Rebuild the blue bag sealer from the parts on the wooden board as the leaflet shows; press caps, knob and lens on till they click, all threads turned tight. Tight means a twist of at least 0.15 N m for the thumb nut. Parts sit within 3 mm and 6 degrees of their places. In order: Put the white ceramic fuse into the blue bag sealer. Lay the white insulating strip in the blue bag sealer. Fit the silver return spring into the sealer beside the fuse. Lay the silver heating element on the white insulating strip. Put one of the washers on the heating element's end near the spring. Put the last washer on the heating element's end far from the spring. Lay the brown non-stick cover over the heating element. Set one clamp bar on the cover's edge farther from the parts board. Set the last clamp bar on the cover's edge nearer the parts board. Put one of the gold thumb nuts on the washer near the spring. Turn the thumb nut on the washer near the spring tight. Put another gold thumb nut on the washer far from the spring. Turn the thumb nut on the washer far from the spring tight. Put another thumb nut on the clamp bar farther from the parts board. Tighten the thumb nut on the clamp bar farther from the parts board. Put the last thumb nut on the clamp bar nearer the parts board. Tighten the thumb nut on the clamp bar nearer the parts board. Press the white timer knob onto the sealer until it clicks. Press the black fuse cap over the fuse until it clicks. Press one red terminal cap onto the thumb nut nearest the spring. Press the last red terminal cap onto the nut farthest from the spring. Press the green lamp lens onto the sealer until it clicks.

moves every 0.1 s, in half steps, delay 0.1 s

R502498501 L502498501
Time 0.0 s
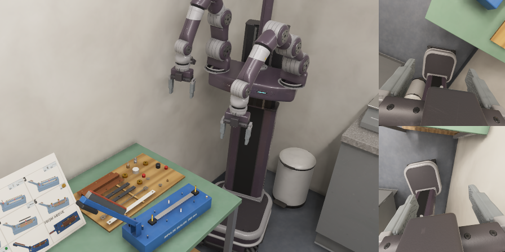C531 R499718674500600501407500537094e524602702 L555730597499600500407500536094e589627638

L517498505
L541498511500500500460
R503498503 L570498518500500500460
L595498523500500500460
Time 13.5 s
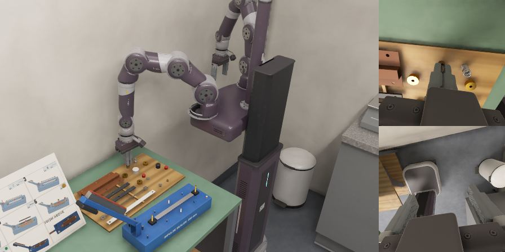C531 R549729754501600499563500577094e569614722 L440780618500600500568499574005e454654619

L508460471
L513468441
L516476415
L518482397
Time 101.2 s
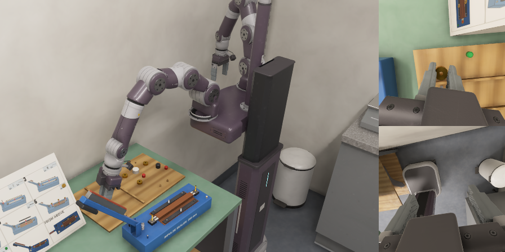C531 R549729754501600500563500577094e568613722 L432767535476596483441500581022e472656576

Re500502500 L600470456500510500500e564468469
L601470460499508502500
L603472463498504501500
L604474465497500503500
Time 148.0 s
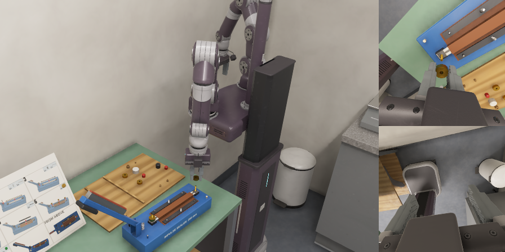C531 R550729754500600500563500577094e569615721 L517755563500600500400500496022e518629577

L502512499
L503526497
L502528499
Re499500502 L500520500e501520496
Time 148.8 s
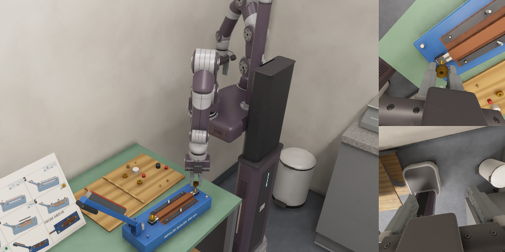C531 R550729754500600499563500577094e569615721 L517762562500600500400500496022e518635574

Re499500502 L500506500e501508504
L499504502e499506502
Re499500502 L499504502e500506500
hold
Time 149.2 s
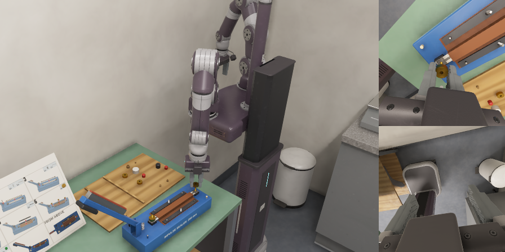C531 R550729754500600499563500577094e569614721 L517763562500600500400500496022e518637574

hold
L499500502
L501496502
hold
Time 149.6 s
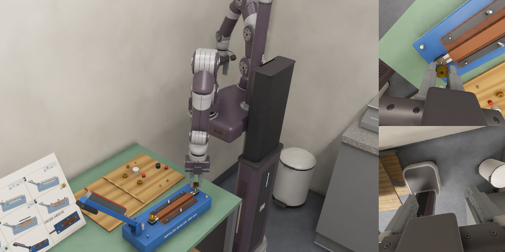C531 R550729754500600500563500577094e569614721 L517763562500600500400500496022e518637574

L501496502500498500500
hold
hold
L499500502
L499504502
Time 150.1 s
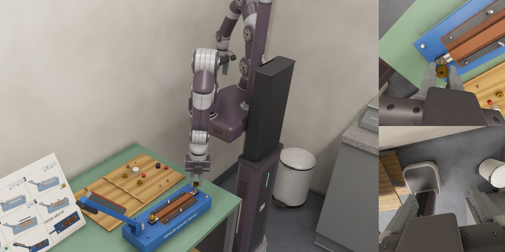C531 R550729754500600500563500577094e569614721 L517762562500600500400500495022e518636575

Re499500502 L500506500e501508504
Re499500504 L500504500e502508509
hold
L502500501
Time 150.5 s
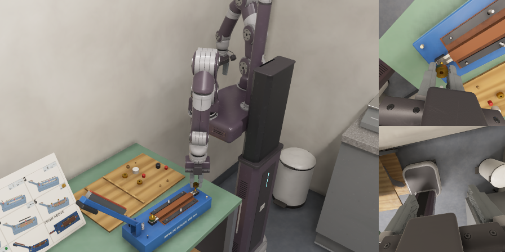C531 R550729754500600499563500577094e569614721 L517764562500600500400500495022e518638575

hold
hold
L500500500498462499500
L500500500498426499500
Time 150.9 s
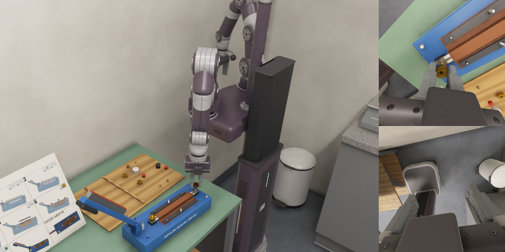C531 R549729754500600499563500577094e569614721 L517764562500600500400500495022e518638576

Re499500502 L502500501500410500500e502502507
L502500501500406500500
L502500501500406500500e499502502
L500502500500408500500
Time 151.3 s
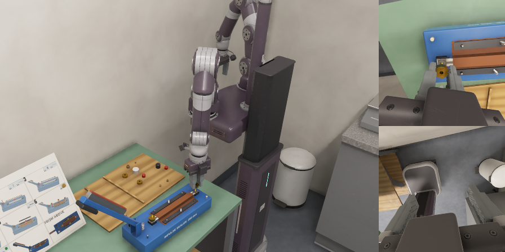C531 R549729754500600499563500577094e569614721 L517764562500600500420500440022e519638576

L500502500500408500500e497502497
L502500501501408498500e499502498
Re499500502 L500500500501408498500e499502510
L500502500498414499500
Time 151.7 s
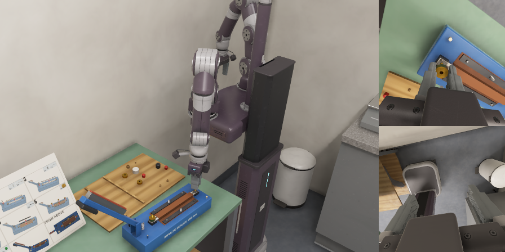C531 R549729754500600500563500577094e569614721 L517764562500600500484500401022e518639576

L501508502498446499500
Re499500502 L502514501500478500500e500514500
Re499500504 L500516500500496500500e499518502
Re499500504 L500516500e500516500
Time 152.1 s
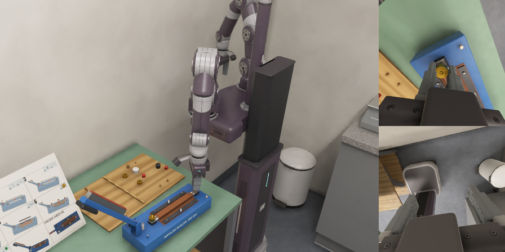C531 R550729754500600499563500577094e569614721 L517766563500600500517500401022e518640576

L502508501500508500500
L502502501500520500500
L502500501500554500500
Re499500502 L500500500500588500500e499502502
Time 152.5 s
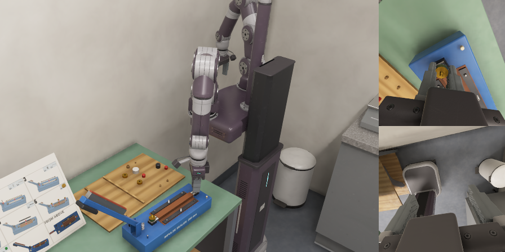C531 R549729754500600499563500577094e569614722 L517768563500600500511500401022e518642576

L500500500500604500500
L500500500500606500500e501502502
L500500500500606500500
Re500502500 L500500500500608500500e501502504
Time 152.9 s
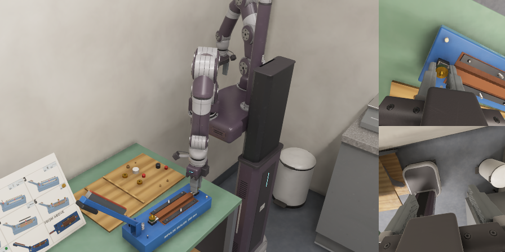C531 R550729754500600500563500577094e569614721 L517768562500600500445500416022e518642576

L500500500500606500500
Re499500504 L500500500500606500500e501502502
L500500500500606500500e501502502
Re499500502 L500500500500608500500e501502504
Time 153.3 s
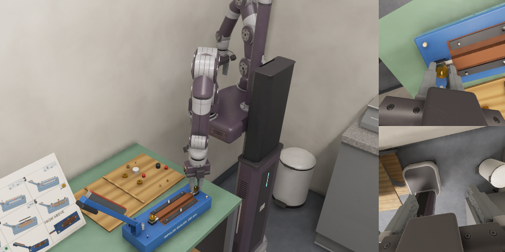C531 R550729754500600499563500577094e569614721 L517768562500600499401500488022e518643577

L500500500500608500500
Re499500502 L500500500500606500500e501502502
L500500500502606501500
Re499500502 L500500500500608500500e501502504
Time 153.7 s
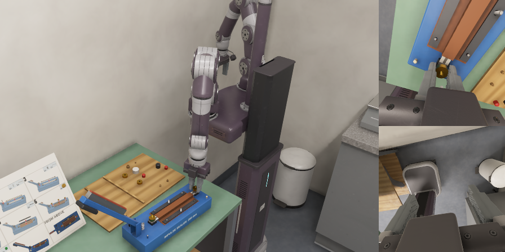C531 R549729754500600500563500577094e569614722 L517768562500600499415500553022e518643577

L500498500500608500500
L500498500500606500500e501500502
L502498501500606500500
Re500500500 L502498501500608500500e501500504
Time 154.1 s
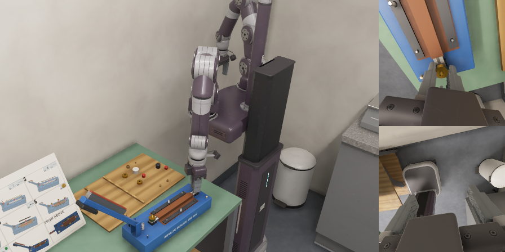C531 R549729754500600499563500577094e569614722 L517768563500600500476500597022e518643577

L502498501500606500500
Re499500504 L502498501500606500500e501500504
L502498501500608500500
Re499500502 L502498501500608500500e501500504
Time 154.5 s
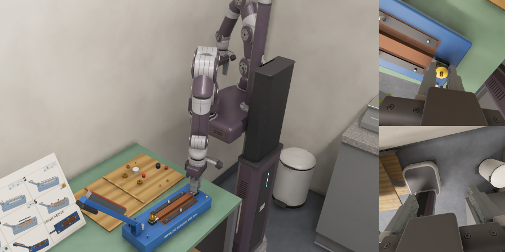C531 R549729754500600499563500577094e569614722 L517768563500600500551500586022e518643578

L502498501500608500500
Re499500502 L502498501500600500500e503500505
L502498501500564500500
hold
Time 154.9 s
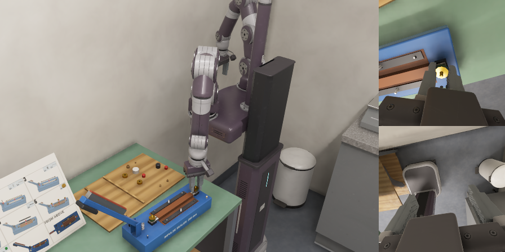C531 R549729754500600500563500577094e569613722 L517769563500600500598500521022e518643578

hold
hold
L502498501500496500510
L502498501500486500509
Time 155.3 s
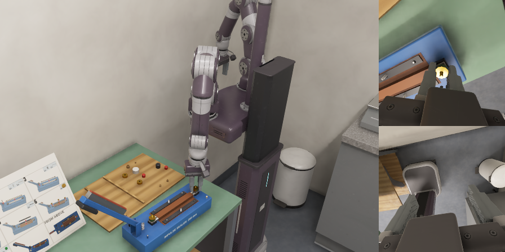C531 R549729754500600500563500577094e569614722 L517769563500600499599500517022e518643578

L502498501500448500500
L500498500500408500500
L500500500500386500500
L499500502500386500500
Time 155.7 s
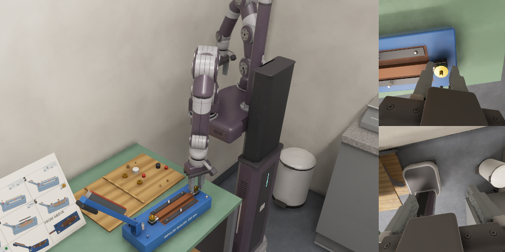C531 R550729754500600500563500577094e569614722 L517768562500600500581500558031e518643578

L499500502500384500500
L499498502500384500500
L500498500500384500500
L500500500500384500500
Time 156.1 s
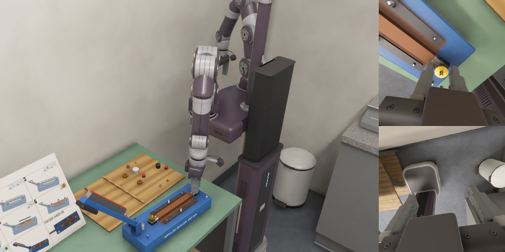C531 R550729754500600500563500577094e569614722 L517768563500600500511500599031e519643578

L500500500500386500500
L499500502500386500500
L500498500500386500500e498500493
L499500502502386501500e499500498
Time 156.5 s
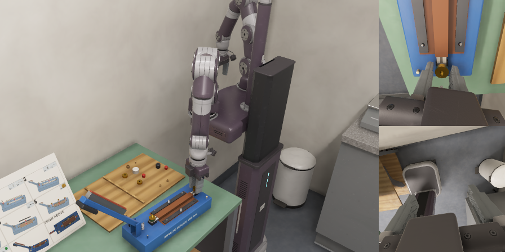C531 R550729754500600499563500577094e569614722 L517769563500600499434500575031e518643576

L499498502500384500500e500500500
L501498502500384500500e499502504
Re500502500 L500498500500386500500e501502511
L500500500500384500500e498504506
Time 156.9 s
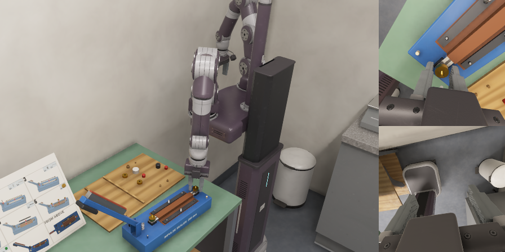C531 R550729754500600500563500577094e569614722 L517769563500600500400500502031e518643576

L500500500500384500500e498502499
L500500500500384500500e501500498
L500498500500384500500
L500498500500384500500e497500495
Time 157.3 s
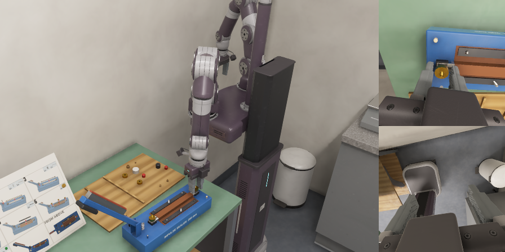C531 R550729754500600500563500577094e568613722 L517769562500600500432499427031e518643577

L499500502500384500500e499502498
L499500502500384500500e498500499
L499498502500384500500e501500498
L500498500500386500500e500500506
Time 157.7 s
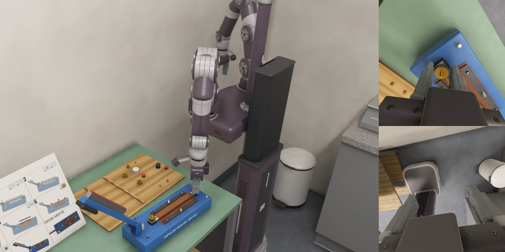C531 R550729754500600500563500577094e569613722 L517769563500600500509500400031e518643576

Re503504497 L502498501500386500500e501502511
L502500501501392498495e499502504
L500500500500428500500
L500500500500468500495
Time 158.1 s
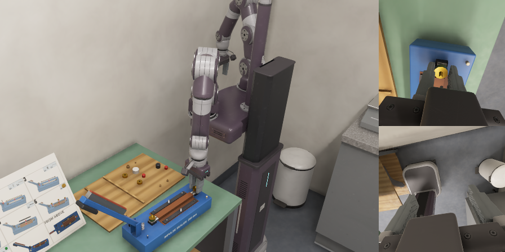C531 R550729754500600500563500577094e569614721 L517769562500600500577500436026e518643577

L499498502500498500500
L501498498500518500495
L501498498500558500500
Re499500502 L501498498500594500500e500500506
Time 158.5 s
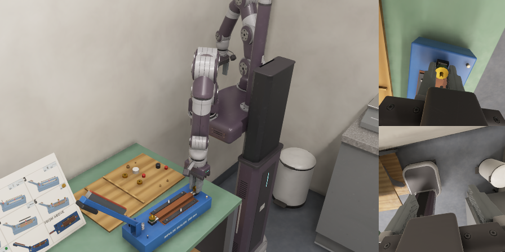C531 R550729754500600499563500577094e569614722 L517769563500600500575500434023e518643576

L501498498499612502500
L500498500499614502500
L500498500500616500500
L500498500500618500500e498500501
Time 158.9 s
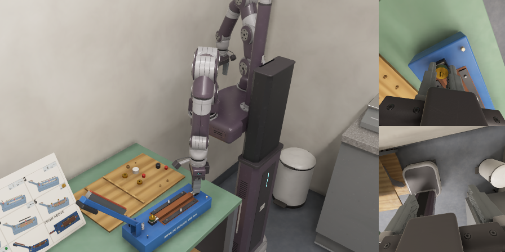C531 R549729754500600500563500577094e569614722 L517769563500600500494500400022e518643577

L500498500499616502500
Re499500502 L500498500499614502500e501500504
L500498500500616500500
L500498500500616500500
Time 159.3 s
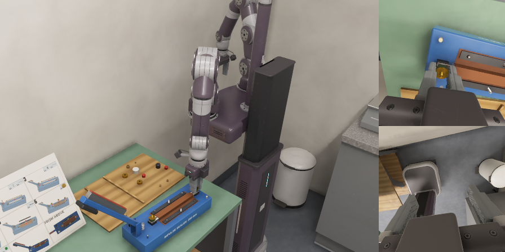C531 R549729754500600499563500577094e569614722 L517769562500600500422500438022e518643577

Re499500502 L500498500500614500500e501500502
L500498500500616500500
L502498501500616500500e499500502
L502498501500614500500e501500502
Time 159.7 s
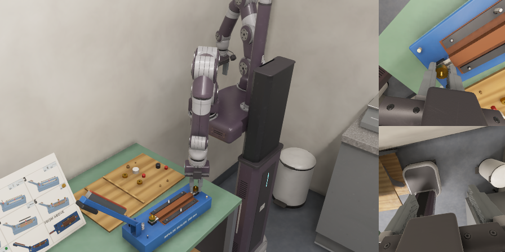C531 R549729754500600499563500577094e568613722 L517769562500600500400500506022e518643577

L502498501500616500500e501500504
L502498501500616500500e501500502
Re499500502 L502498501500614500500e501500504
L502498501502616501500
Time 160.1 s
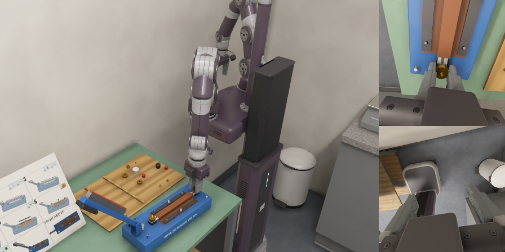C531 R549729754500600499563500577094e569614722 L517769562500600499437501578022e518643578

Re499500504 L502498501502614501500e501500502
L502498501500616500500
L502498501499616502500e501500502
L502498501500616500500
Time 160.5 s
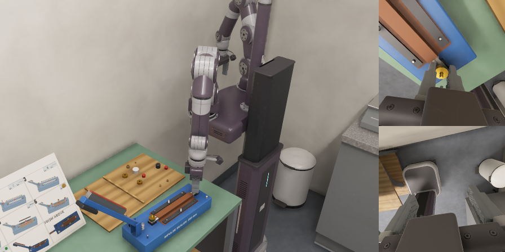C531 R549729754500600499563500577094e569614722 L517769563500600500526500597022e518644578

L502498499500616500500e499500502
L502498499500616500500
Re499500502 L502498499499616502500e501500504
L502498499499608502500
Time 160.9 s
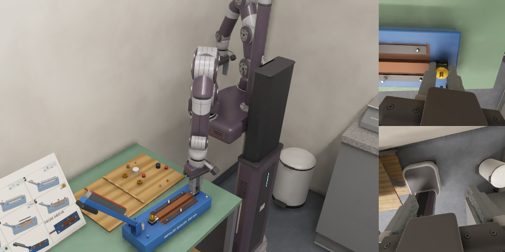C531 R549729754500600499563500577094e569614722 L517769563500600500589500546022e518644578

L502498499498570499500
L502498499498526499500
hold
hold
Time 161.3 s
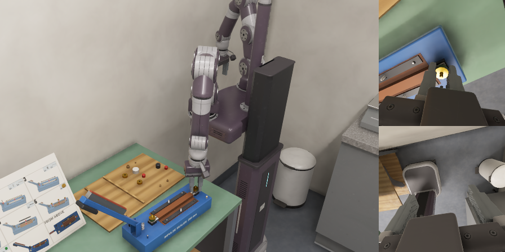C531 R549729754500600499563500577094e569614722 L517769563500600500599500517022e518644579

L501498498500496500510
L501498498500486500509
L502498501500448500500
L501500502500410500500
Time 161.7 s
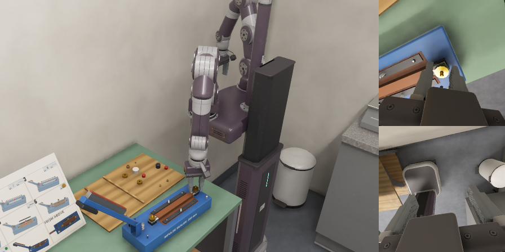C531 R550729754500600500563500577094e569614722 L517769562500600500597500524031e518644579

L499500502500388500500
L499500502500384500500
L500498500500386500500
Re499500502 L499498502501384498500e499500502
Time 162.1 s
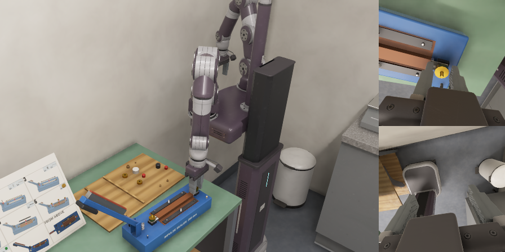C531 R550729754500600499563500577094e569614722 L517769562499600500542500591031e519644578

L500498500501384498500
L500498500500386500500
L499498502500384500500
L499500502500384500500
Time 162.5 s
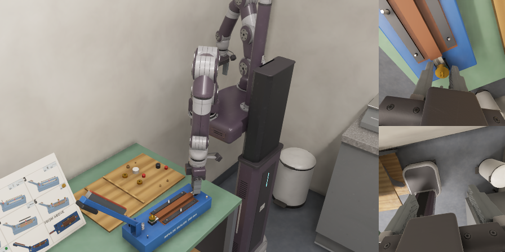C531 R550729754500600499563500577094e569613722 L517769562500600500471500596031e519644578

L500500500500382500500e497500495
L502500501501384498500e498500499
L501498502501386498500
L499498502500384500500
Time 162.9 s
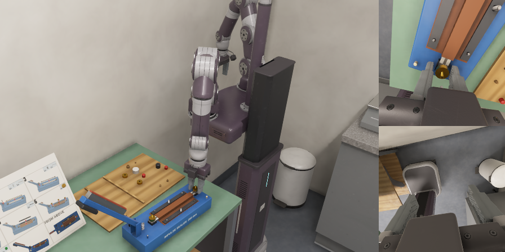C531 R550729754500600500563500577094e569614722 L517769562500600500405500532031e518643577

L499498502500384500500
L499498502500384500500
L500498500500384500500
Re499500502 L500500500500386500500e500500500
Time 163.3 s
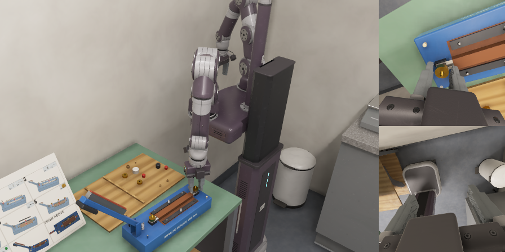C531 R550729754500600500563500577094e569614722 L517769563500600500408500460031e518643577

L500500500500384500500
L499498502498384499500e499500498
L499498502500386500500e497500497
L500498500500386500500e500500500
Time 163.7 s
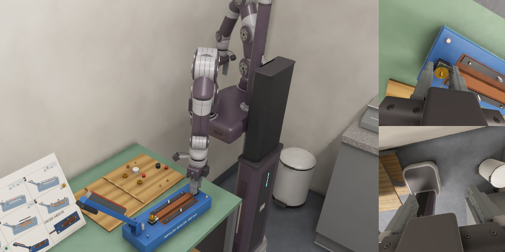C531 R550729754500600500563500577094e568613722 L517769563500600500468499405031e518643576

L500498500500384500500e499502504
Re501502498 L500498500501384498500e499502510
L499498502501384498500
L499498502500392500495
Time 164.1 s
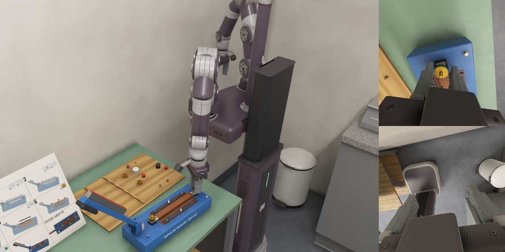C531 R550729754500600500563500577094e569614722 L517769562500600500549500413031e518643577

L499500502500428500500
L502500501500466500495
L500498500498498499500
L500498500498520499495
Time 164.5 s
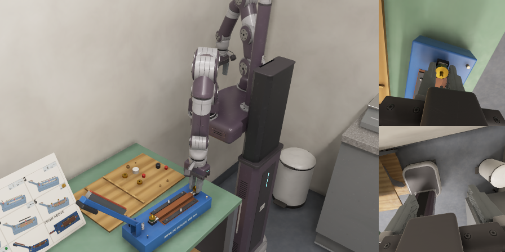C531 R549729754500600500563500577094e569613722 L517769563500600500581500442023e518643577

L500498500500558500500
Re499500502 L500498500500594500500e501502502
L500498500500612500500
Re499500502 L500498500500614500500e501502504
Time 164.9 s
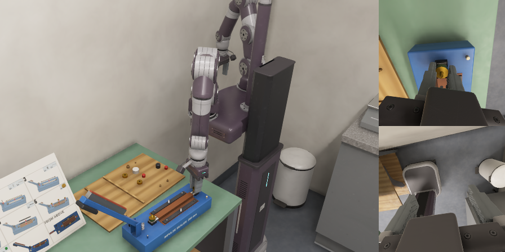C531 R549729754500600500563500577094e569613722 L517769563500600500544500410022e518643577

L500498500500614500500
L500498500500616500500e501500502
Re502502499 L500498500500616500500e503502505
L500498500502614501500
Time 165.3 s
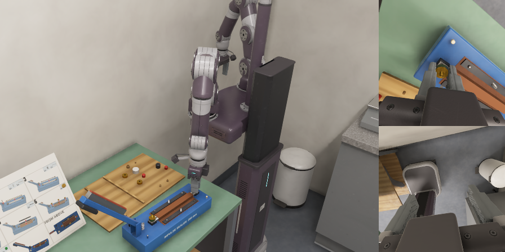C531 R550729754500600500563500577094e569614722 L517769563500600499463500407022e518643577

Re499498504 L500498500502614501500e502500501
L500498500500614500500
L500498500500614500500e499500502
L500498500500616500500e500500500
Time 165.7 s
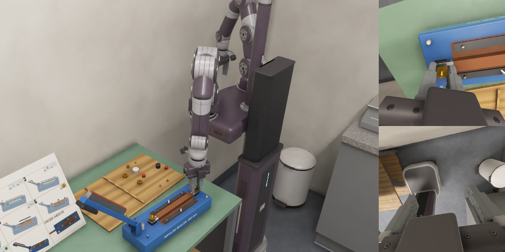C531 R549729754500600499563500577094e568613722 L517769563500600500407500465022e518643578

L502498501500614500500e501500502
Re500500500 L502498501500618500500e503502505
L502498501502616501500
Re499500502 L502498501502616501500e501500502
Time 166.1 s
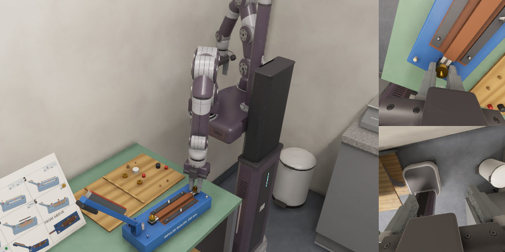C531 R549729754500600500563500577094e569613722 L517769563500600500416500554022e518643578

L502498501500616500500
L502498501499616502500e500500500
L502498501499614502500
L502498501500614500500
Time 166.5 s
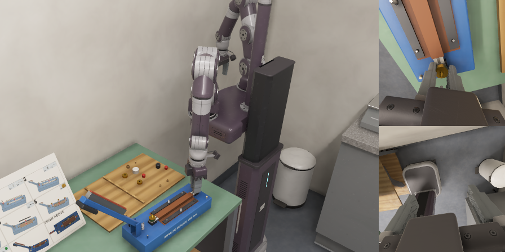C531 R549729754500600500563500577094e568613722 L517769563499600500484500599022e519643578

L502498501500616500500
L502498501500616500500
Re499500502 L502498501500616500500e500502506
L502498501500616500500
